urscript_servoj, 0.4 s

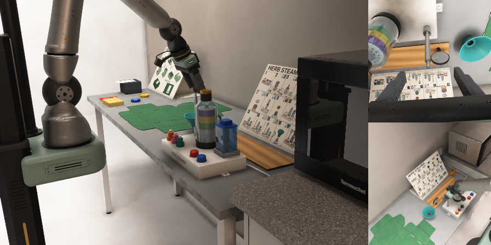R joints 1 6 1 125 -2 25 3, 503 1 229, 40 -1 -92, 2 100 0, 86. Torso joints 541. Base. Camera -117 -1217 491, 40 87 -28, 90 -43 -4
servoj([0.0128, 0.1106, 0.0224, 2.1852, -0.0349, 0.4356, 0.0601])
rq_move(56)
set_torso([0.541])
set_base([0.000, 0.000, 0.0000])

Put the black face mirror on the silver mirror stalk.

servoj([-0.0197, 0.3443, 0.0269, 1.9476, -0.0479, 0.6164, 0.1098])
